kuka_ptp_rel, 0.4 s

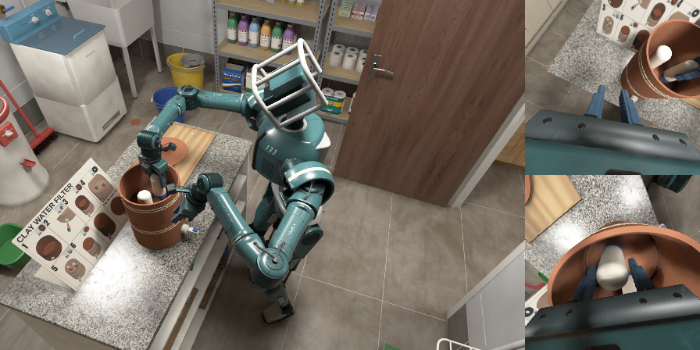R joints 90 29 -86 87 -90 94 -158, 509 -117 1062, 1 0 -100, -58 81 0, 55. L joints 94 51 -79 125 -108 79 55, 464 137 1152, 54 -20 -82, -35 -94 0, 26. Torso joints 472. Base. Camera 460 878 2116, -24 -64 -73, -95 30 5

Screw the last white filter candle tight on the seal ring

R: PTP_REL {A1 -0.01, A2 -0.02, A3 0.00, A4 -0.02, A5 0.00, A6 0.02, A7 -0.59}
R: GRIP(36.3)
